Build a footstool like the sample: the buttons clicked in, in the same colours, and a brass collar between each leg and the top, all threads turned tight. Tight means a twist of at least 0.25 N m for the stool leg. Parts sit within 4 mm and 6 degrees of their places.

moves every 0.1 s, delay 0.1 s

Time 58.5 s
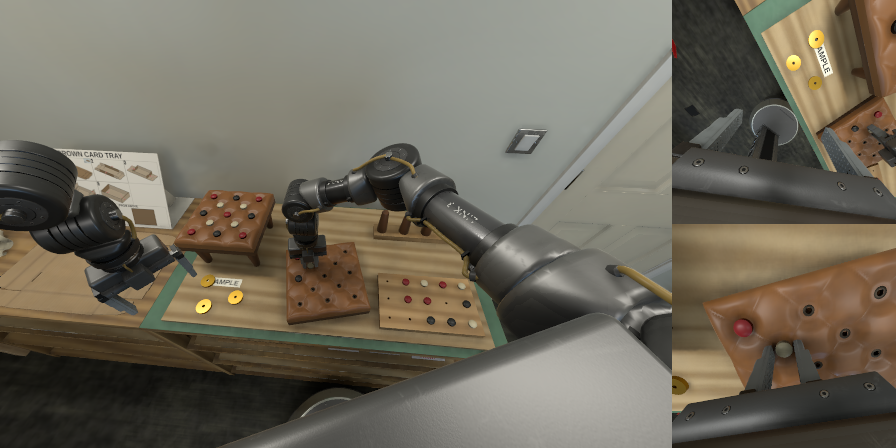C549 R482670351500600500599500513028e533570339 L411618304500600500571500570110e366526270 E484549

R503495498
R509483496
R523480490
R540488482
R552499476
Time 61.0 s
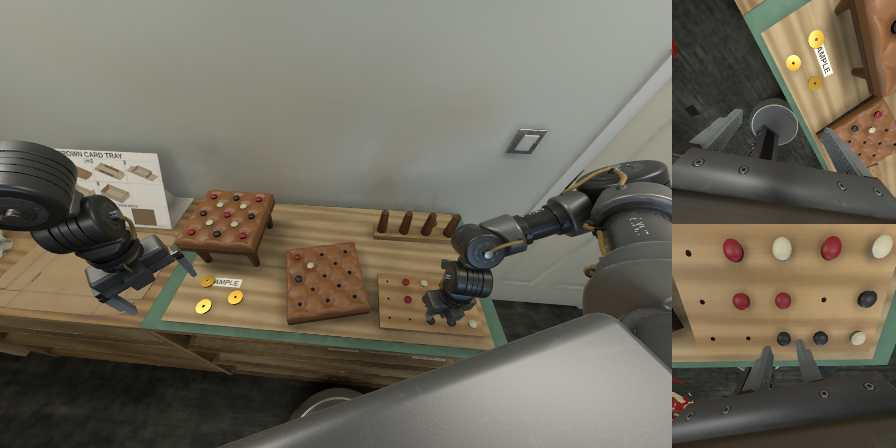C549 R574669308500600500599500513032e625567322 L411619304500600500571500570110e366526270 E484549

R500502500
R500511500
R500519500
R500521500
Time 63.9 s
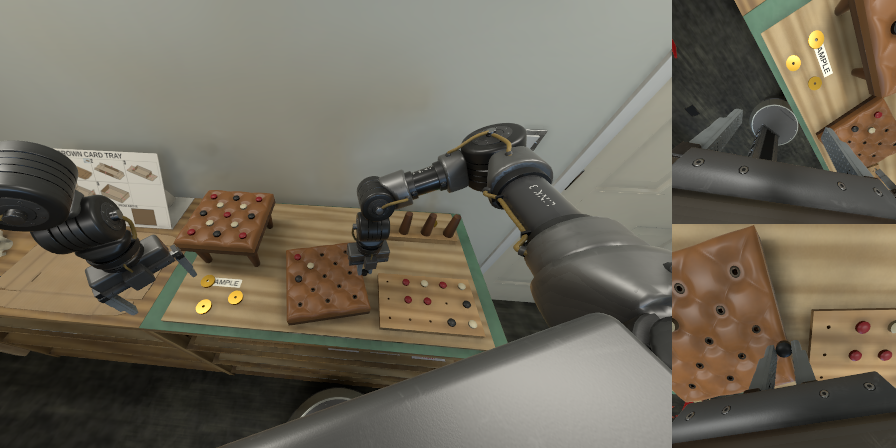C549 R521662343500600499599500513022e574562345 L412619304500600500571500570110e366526270 E484549

R453496531e452495502
R453497531
R454497530
R458497527
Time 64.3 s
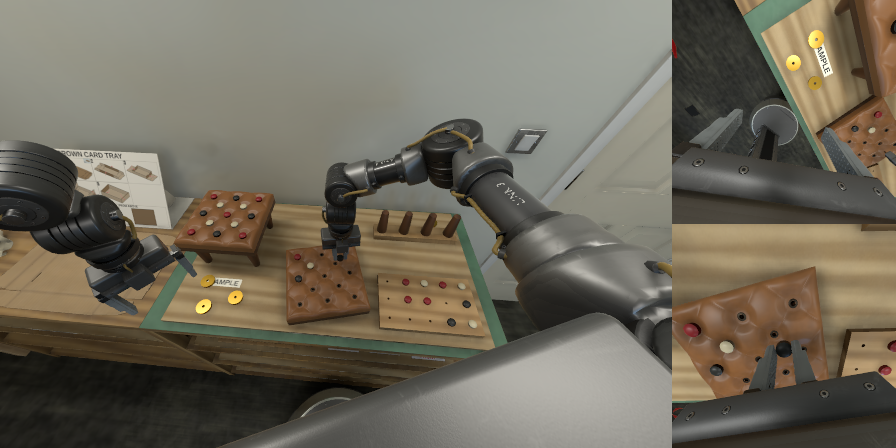C549 R502661355500600499599500513022e554561345 L411619304500600500571500570110e366526270 E484549

R463498524
R476505517
R487512510
R496512504
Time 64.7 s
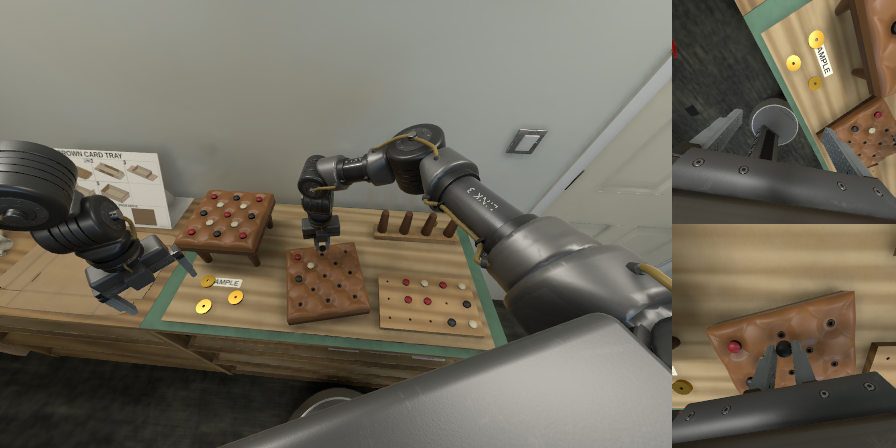C549 R491662363500600500599500513022e541564342 L412619304500600500571500570110e367526270 E484549

R499507501
hold
hold
hold
R500500500
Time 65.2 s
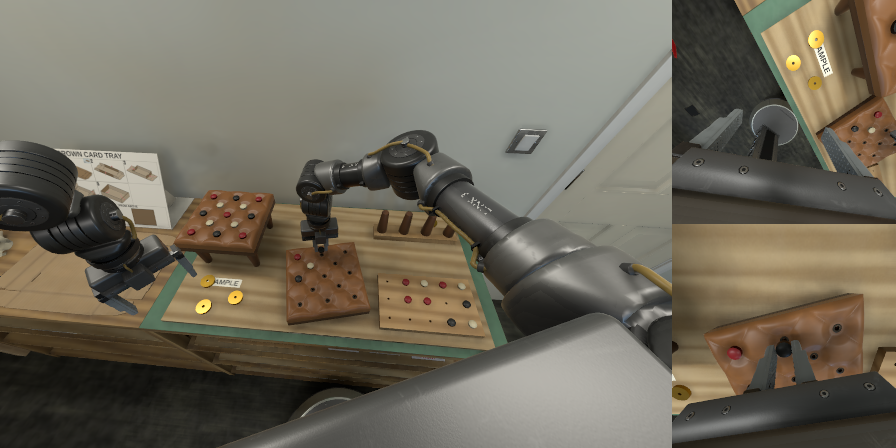C549 R491664363500600500599500513022e540565342 L411619304500600500571500570110e366526270 E484549

hold
R501503500
R501504499
R500505499
R500505500
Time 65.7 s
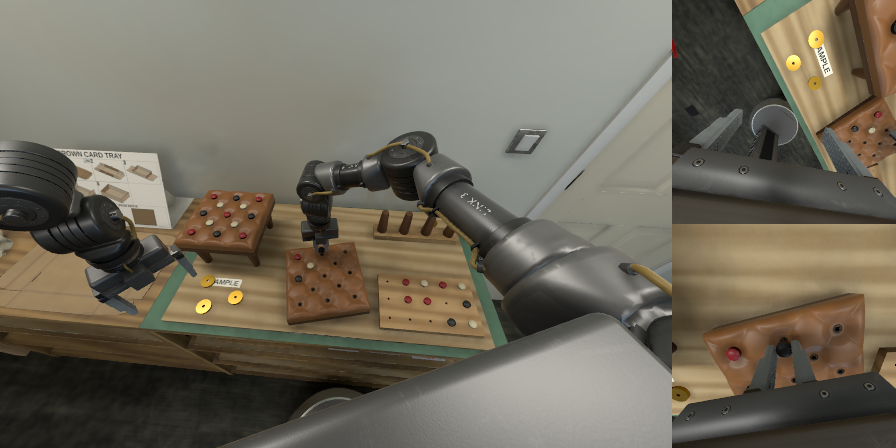C549 R491665363500600500599500513022e539566341 L411619304500600500571500570110e366526270 E484549

R500506500
R500506500
R500506500
R500505500
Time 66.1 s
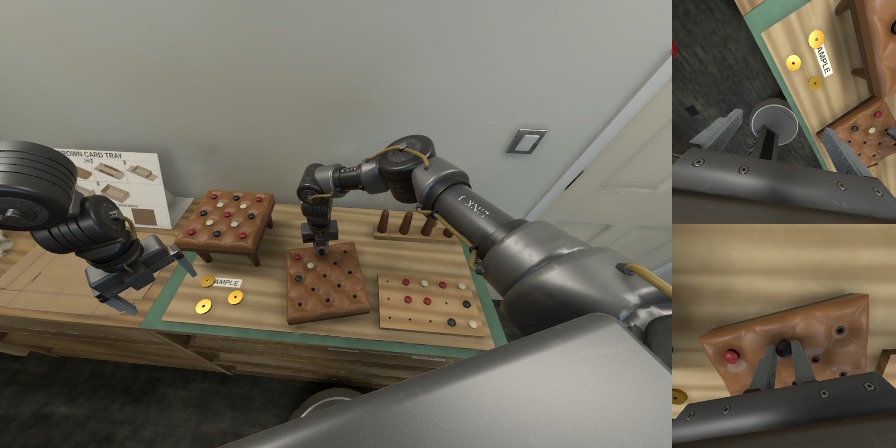C549 R491668363500600500599500513022e539568341 L411619304500600500571500570110e366526270 E484549

R500505500
R500505500
R500505500
R500505500
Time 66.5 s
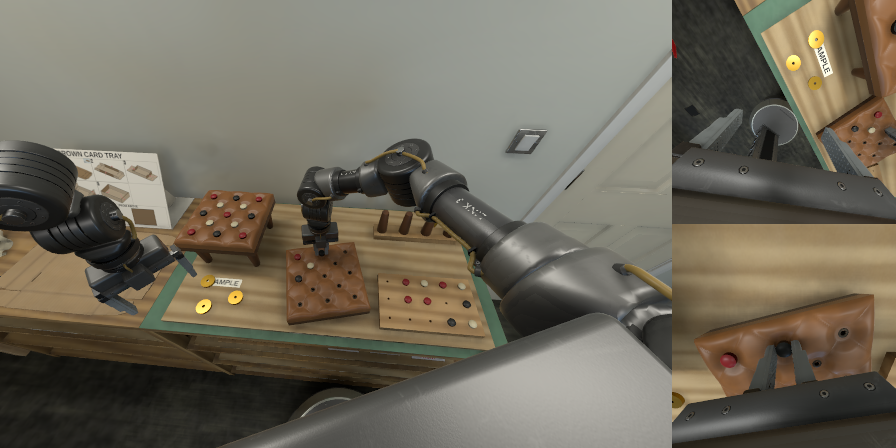C549 R491670363500600500599500513022e538569340 L411619304500600500571500570110e366526270 E484549

R500506500
R500507500
R500509500
R500510501
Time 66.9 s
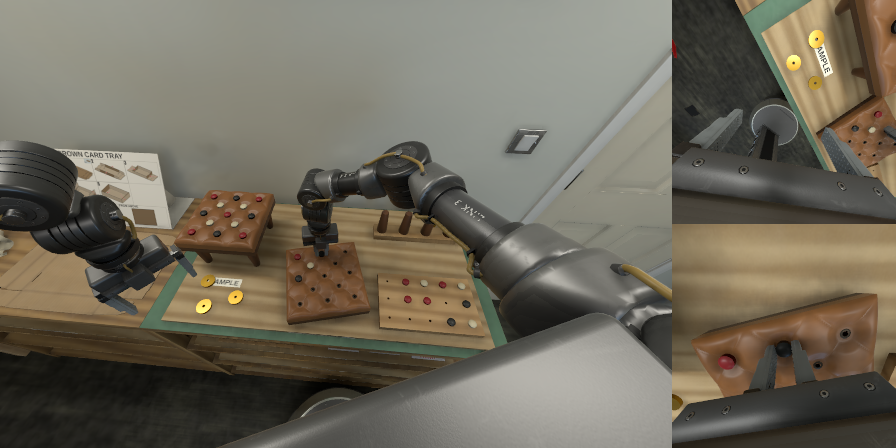C549 R491671364500600500599500513022e538570341 L411618304500600500571500570110e366526271 E484549

R500512501
R500514501
R500501501
hold
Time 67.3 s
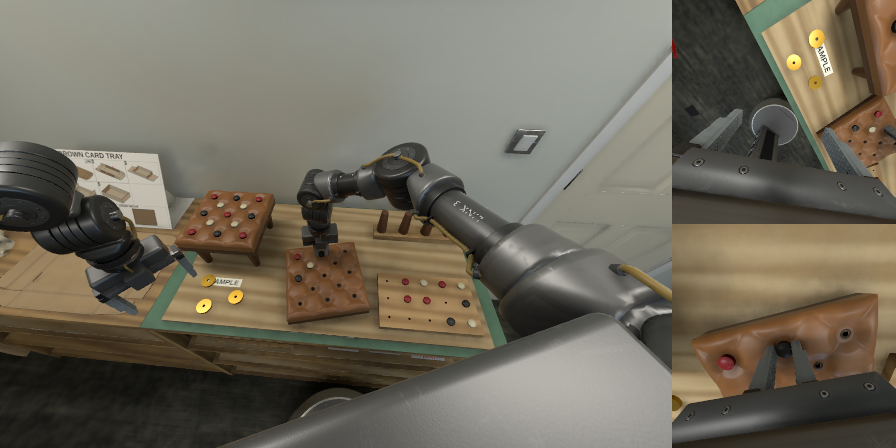C549 R491671364500600500599500513022e537570341 L411618304500600500571500570110e366526271 E484549

hold
hold
hold
hold
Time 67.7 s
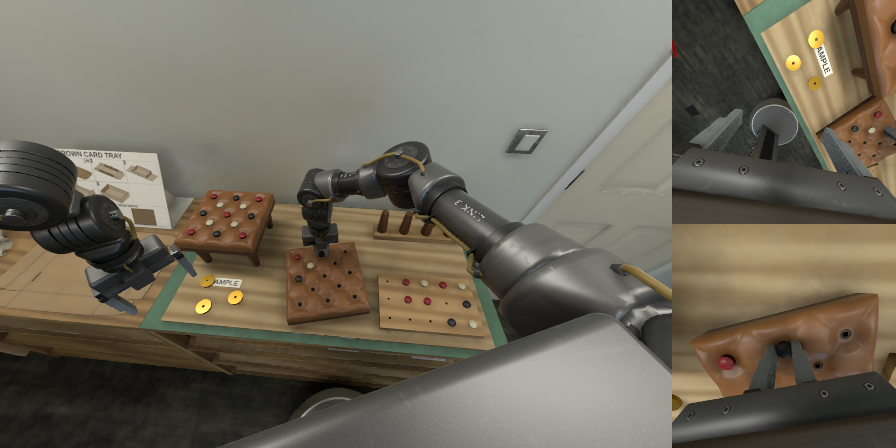C549 R491671363500600500599500513022e538570340 L411618304500600500571500570110e366526270 E484549

R500500501500500500510
hold
R500500500501500500500
hold
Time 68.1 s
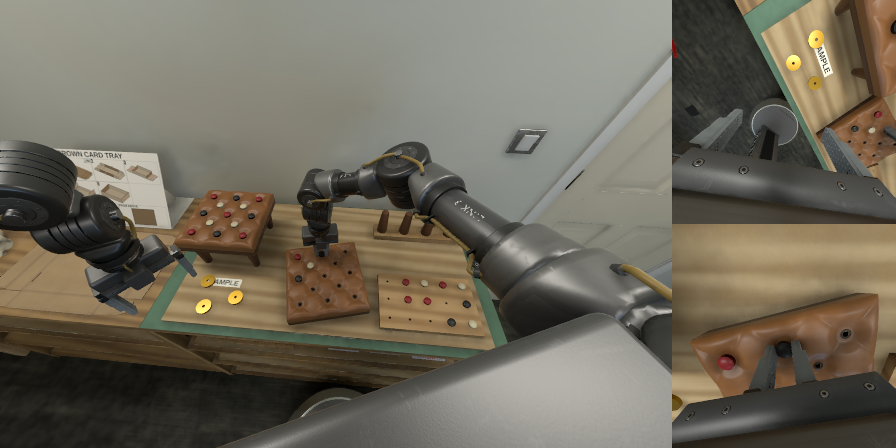C549 R491670363500600500599500513027e538570340 L411618304500600500571500570110e366526270 E484549

hold
hold
R503496498
R509484495
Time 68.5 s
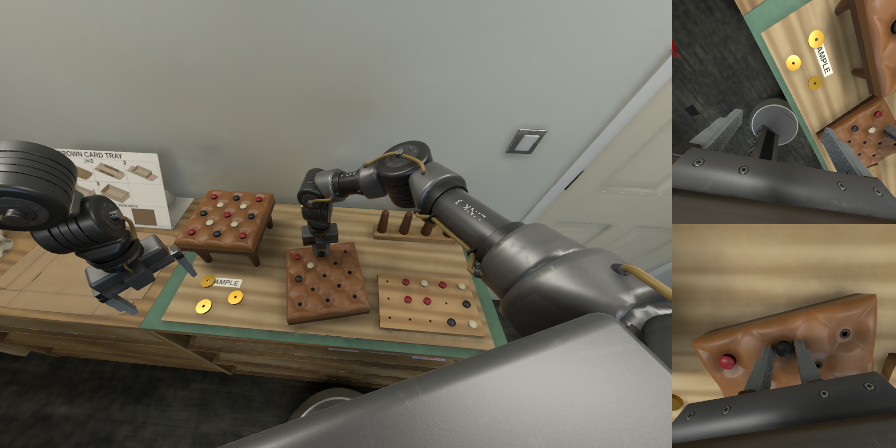C549 R491670363500600500599500512030e539569341 L411619304500600500571500570110e366526270 E484549

R522480489
R538488480
R550499472
R554503471
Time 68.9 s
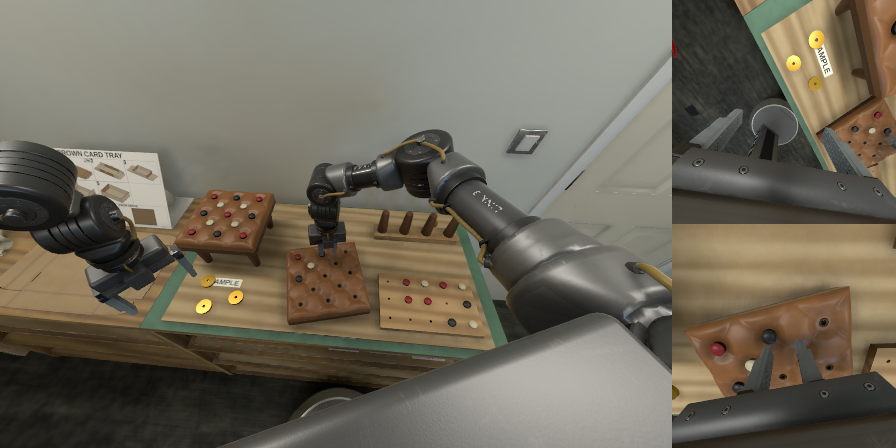C549 R502665357500600501599500513032e556565344 L412619304500600500571500570110e367526270 E484549

R554503471
R553504470
R553503470e550497496
R552503470e549498493
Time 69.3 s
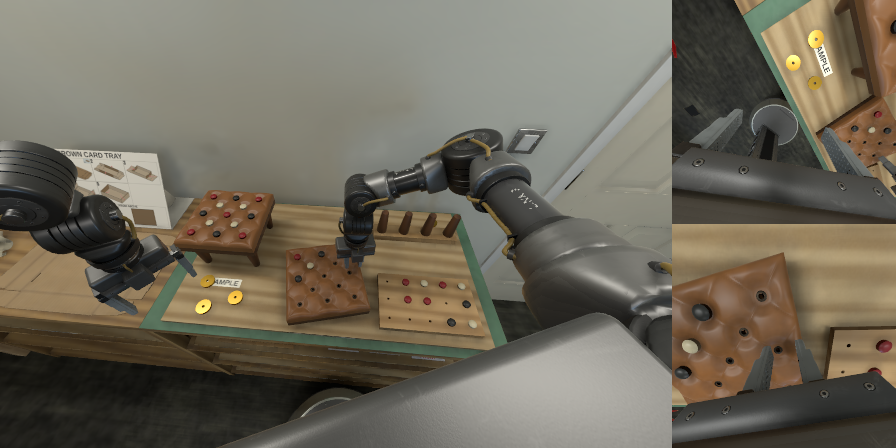C549 R522666345500600501599500512032e577565344 L411619304500600500571500570110e366526270 E484549

R553503470e549499490
R553504471
R552504472
R547503474
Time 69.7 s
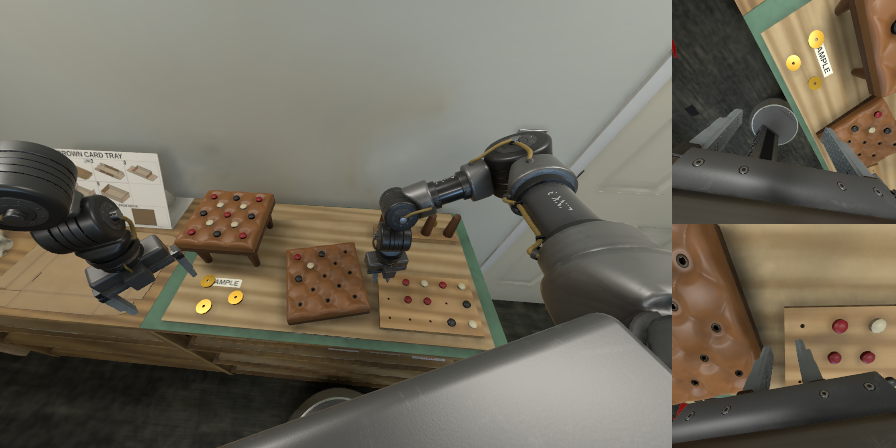C549 R544668334500600501599500512032e597565339 L411619304500600500571500570110e366526270 E484549

R539502477
R529502483
R520501489
R511501494
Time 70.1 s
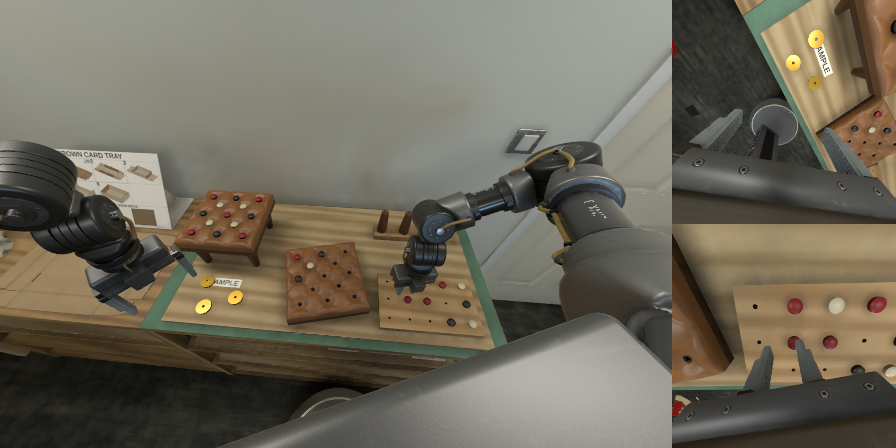C549 R558668326500600501599500513032e610566333 L411619304500600500571500570110e366526270 E484549

hold
hold
R500500500
hold
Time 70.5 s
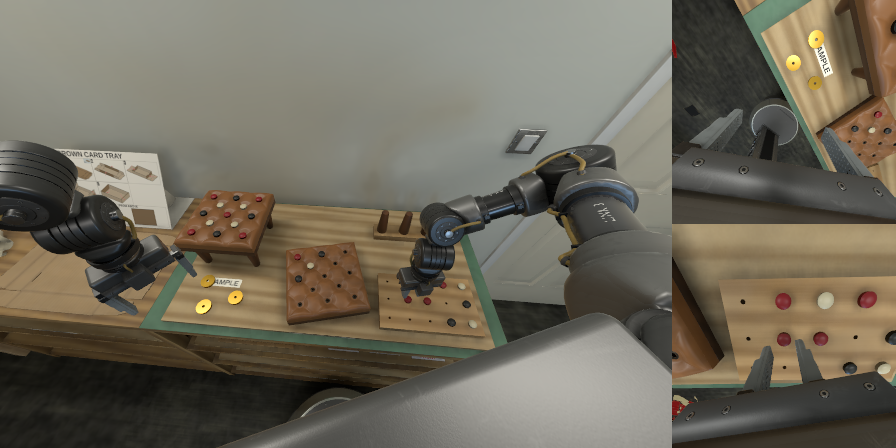C549 R560669325500600500599500513032e611566332 L411619304500600500571500570110e366526270 E484549

hold
R500510499
R500520499
R500523500
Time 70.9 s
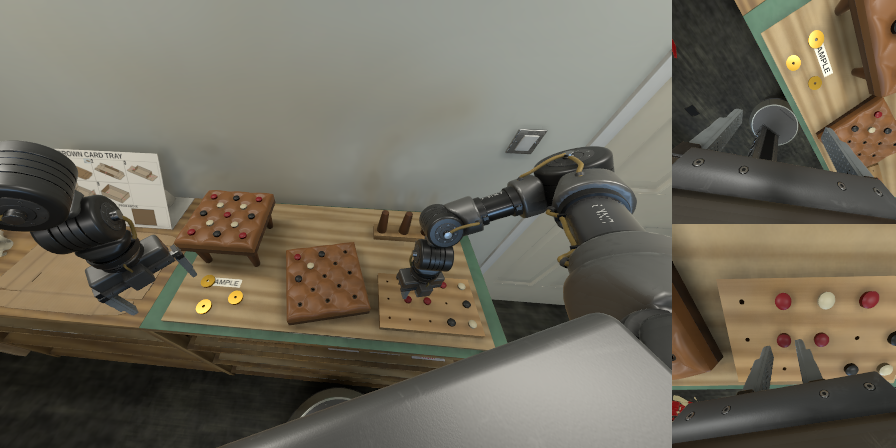C549 R560672324500600500599500512032e611569332 L411619304500600500571500570110e366526270 E484549

R500517500
R500509500
hold
hold
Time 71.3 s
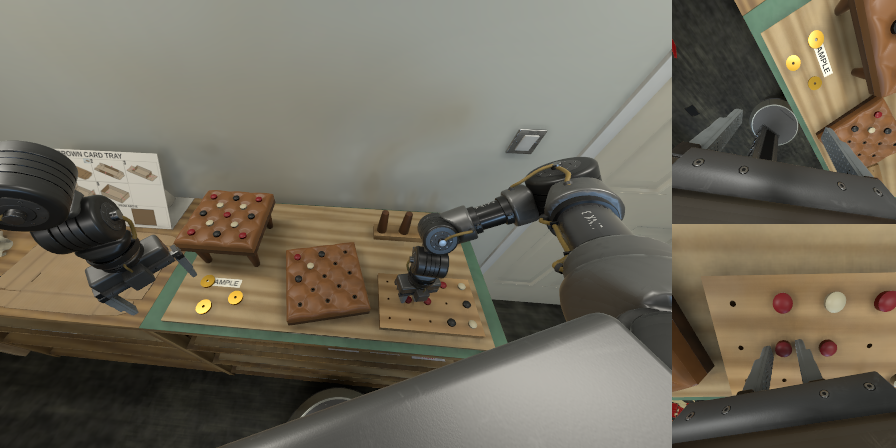C549 R560677324500600500599500513032e610572332 L411619304500600500571500570110e366526270 E484549

R500499500500500500468
hold
hold
hold
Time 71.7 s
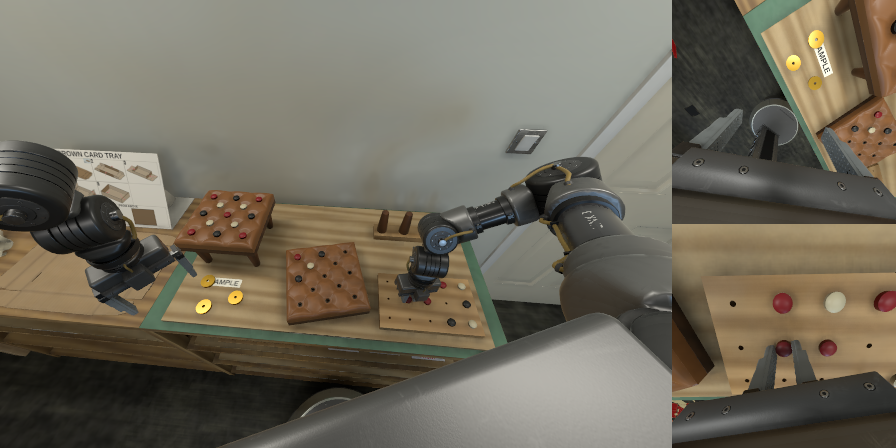C549 R560677324500600500599500513022e610572332 L411619304500600500571500570110e366526270 E484549

hold
hold
R499485500
R495471500e500480505
R481467499e482479513
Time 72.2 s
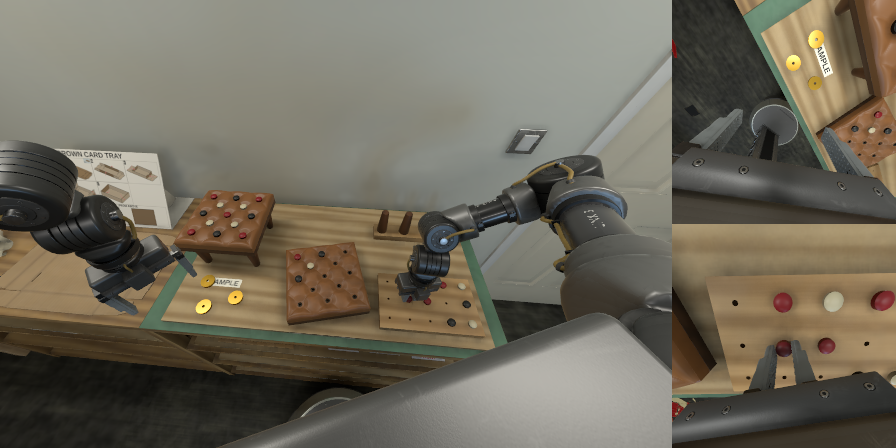C549 R559671324500600501599500512022e610568332 L411619304500600500571500570110e366526270 E484549

R464475496e463486521
R451483496e448493524
R446489497e443496522
R444493496
